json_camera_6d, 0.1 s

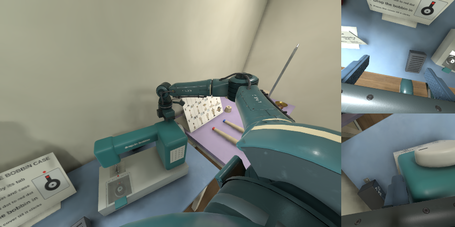R -18 72 625, 5 86 52, 42 45 -79, 0. L -484 217 216, 0 81 59, 79 -36 50, 110. Base. Head -38 36. Camera 620, 0 -81 -59
{"right": {"position": [-0.018, 0.072, 0.625], "rotation": [0.908, -0.251, 0.335, 0.416, 0.453, -0.789], "gripper": 0.000}, "left": {"position": [-0.484, 0.217, 0.216], "rotation": [-0.615, -0.464, 0.638, 0.788, -0.362, 0.497], "gripper": 0.110}, "base": [0.000, 0.000, 0.000], "head": [-0.663, 0.629]}

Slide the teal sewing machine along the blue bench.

{"right": {"position": [-0.006, 0.078, 0.614], "rotation": [0.919, -0.241, 0.313, 0.392, 0.449, -0.803], "gripper": 0.000}, "left": {"position": [-0.483, 0.218, 0.215], "rotation": [-0.615, -0.466, 0.636, 0.788, -0.363, 0.497], "gripper": 0.110}, "base": [0.000, 0.000, 0.000], "head": [-0.662, 0.629]}
